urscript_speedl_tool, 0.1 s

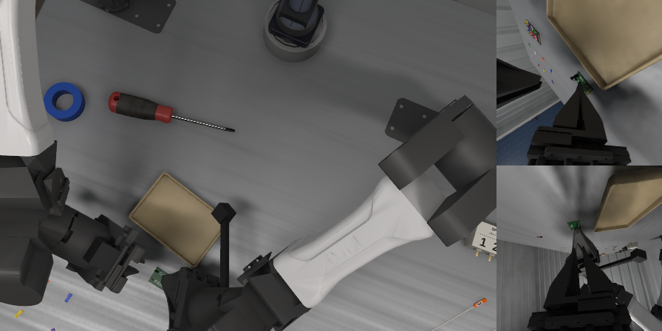R -153 745 -2, 62 68 -38, 51 2 86, 12. L -114 798 -25, -75 66 -5, 65 71 -28, 0. Camera 815, 1 98 18, 100 -1 0

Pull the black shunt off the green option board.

speedl(in_tool([-0.003, 0.005, 0.067, -0.03, -0.01, 0.05]), a=5) # right
rq_move(214) # right
speedl(in_tool([-0.010, -0.005, 0.008, 0.07, -0.05, 0.06]), a=5) # left
rq_move(255) # left
